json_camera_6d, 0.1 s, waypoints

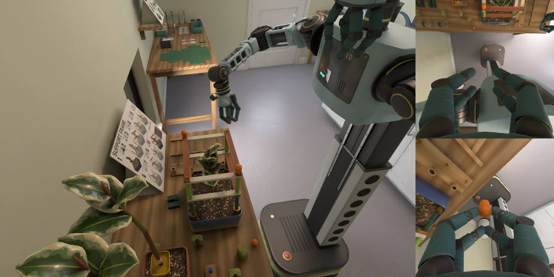R 115 -90 1047, 32 83 45, 61 -54 57, 14, tips 18 -15 129, 19 16 130, -19 5 127, -19 -5 127. L 291 -195 480, 6 76 65, -12 -64 76, 30, tips 19 23 131, 19 -23 131, -19 -23 131, -19 23 131. Base. Camera 834, -6 -76 -65
{"right": {"position": [0.115, -0.090, 1.047], "rotation": [-0.723, -0.090, 0.685, 0.612, -0.544, 0.574], "gripper": 0.014, "thumb": [0.018, -0.015, 0.129], "index": [0.019, 0.016, 0.130], "middle": [-0.019, 0.005, 0.127], "ring": [-0.019, -0.005, 0.127]}, "left": {"position": [0.291, -0.195, 0.480], "rotation": [-0.991, 0.125, -0.055, -0.122, -0.638, 0.760], "gripper": 0.030, "thumb": [0.019, 0.023, 0.131], "index": [0.019, -0.023, 0.131], "middle": [-0.019, -0.023, 0.131], "ring": [-0.019, 0.023, 0.131]}, "base": [0.000, 0.000, 0.000]}

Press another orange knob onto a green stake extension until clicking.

{"right": {"position": [0.098, -0.084, 0.946], "rotation": [-0.759, -0.054, 0.649, 0.559, -0.564, 0.607], "gripper": 0.001, "thumb": [0.018, 0.008, 0.118], "index": [0.019, -0.020, 0.107], "middle": [-0.019, -0.020, 0.110], "ring": [-0.019, 0.020, 0.110]}, "left": {"position": [0.291, -0.196, 0.480], "rotation": [-0.991, 0.124, -0.056, -0.123, -0.639, 0.759], "gripper": 0.029, "thumb": [0.019, 0.023, 0.130], "index": [0.019, -0.023, 0.132], "middle": [-0.019, -0.023, 0.132], "ring": [-0.019, 0.023, 0.131]}, "base": [0.000, 0.000, 0.000]}
